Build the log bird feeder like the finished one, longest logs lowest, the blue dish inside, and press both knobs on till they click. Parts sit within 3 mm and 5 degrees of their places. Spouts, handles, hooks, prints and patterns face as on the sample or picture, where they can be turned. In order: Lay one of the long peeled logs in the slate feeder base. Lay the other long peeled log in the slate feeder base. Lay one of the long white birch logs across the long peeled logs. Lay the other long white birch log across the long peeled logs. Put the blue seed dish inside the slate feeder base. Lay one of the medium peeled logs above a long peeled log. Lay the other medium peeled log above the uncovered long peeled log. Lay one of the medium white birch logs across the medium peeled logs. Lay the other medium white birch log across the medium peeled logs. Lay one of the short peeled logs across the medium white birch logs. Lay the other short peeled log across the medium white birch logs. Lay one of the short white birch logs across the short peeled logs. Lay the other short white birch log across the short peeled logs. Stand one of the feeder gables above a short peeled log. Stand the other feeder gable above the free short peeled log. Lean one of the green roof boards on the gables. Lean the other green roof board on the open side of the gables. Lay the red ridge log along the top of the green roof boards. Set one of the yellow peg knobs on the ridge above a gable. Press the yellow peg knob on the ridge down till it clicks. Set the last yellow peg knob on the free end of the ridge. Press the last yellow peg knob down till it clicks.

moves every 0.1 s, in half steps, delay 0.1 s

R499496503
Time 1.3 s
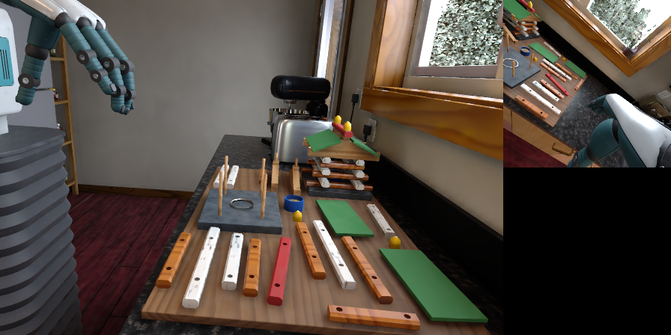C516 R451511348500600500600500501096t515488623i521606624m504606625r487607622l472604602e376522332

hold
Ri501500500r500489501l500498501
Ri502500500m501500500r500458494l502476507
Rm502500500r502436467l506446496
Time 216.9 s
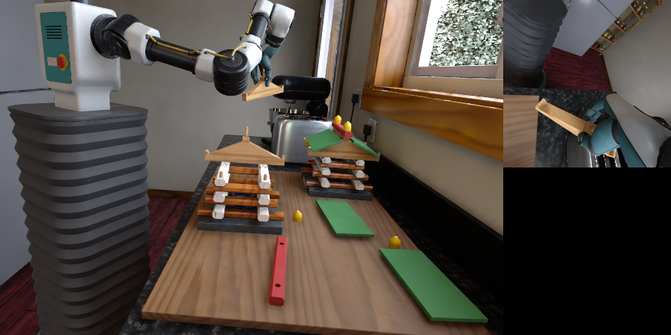C516 R512510555522598499427517566015t515531624i523561626m507561626r490543556l478542551e486501487

R498496501
hold
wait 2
B499498494
B497494482
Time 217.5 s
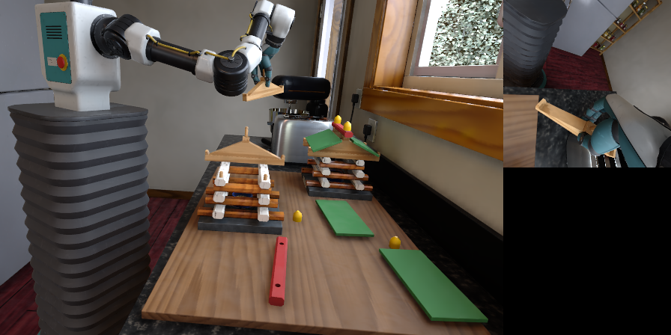C516 R512510555522598499427517566015t515531624i523561626m507561626r490543556l478542551e486502487

B494488469
B492484456
B490480445
B488477436
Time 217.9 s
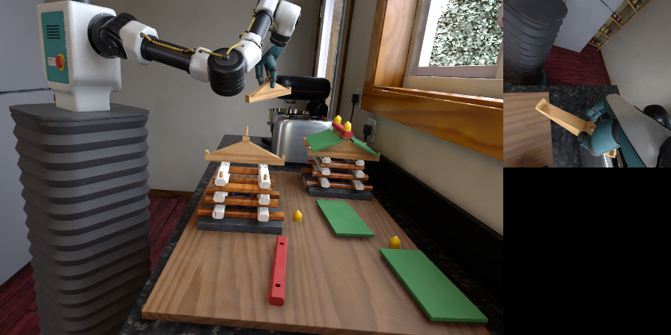C516 R517510536521598496434517573015t515531624i523561626m507561626r490543556l478542551e484501474

B486473428
R495494503500500500500 B485472422
B484471419
B484471419
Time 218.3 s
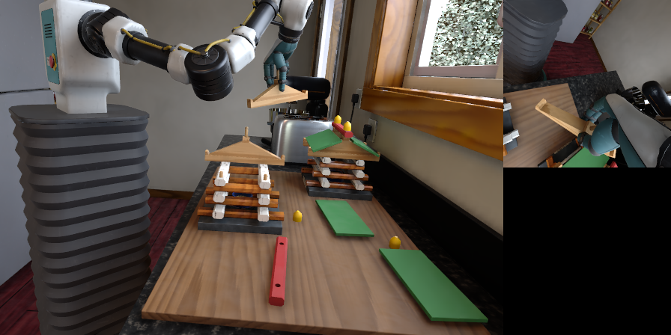C516 R521510494520598492450517585015t515531624i523561626m507561626r490543556l478542551e477501442

B484471419
B485473424
R496496505 B486474429
B488477438
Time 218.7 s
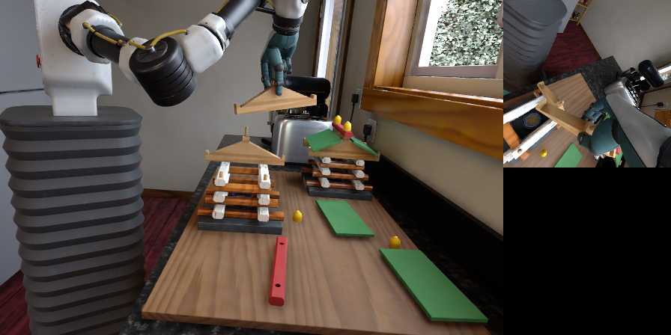C516 R515510449518598488471517594015t515531624i523561626m507561626r490543556l478542551e461502408

B490481446
B492486458
B495490470
B497494484
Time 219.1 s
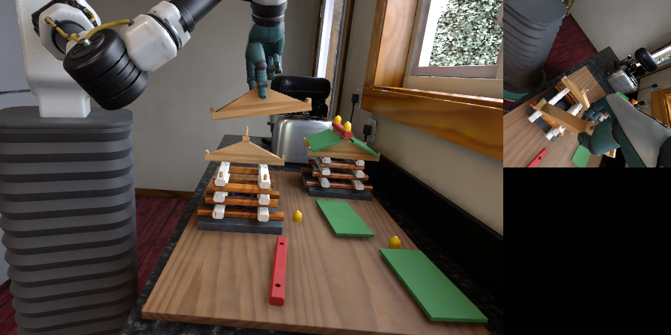C516 R506510421516598486484517597015t515531624i523561626m507561626r490543556l478542551e445502387

hold
hold
hold
hold
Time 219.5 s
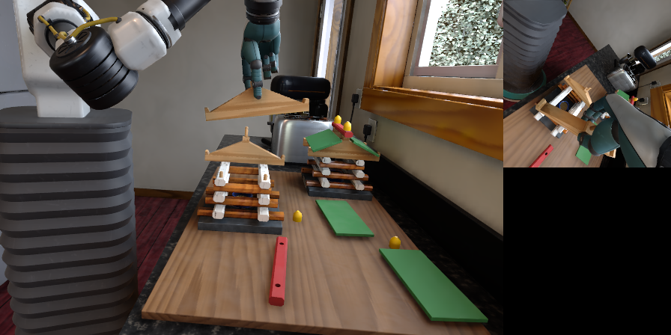C516 R505510419516598485486517598015t515531624i523561626m507561626r490543556l478542551e442502383

hold
hold
hold
hold
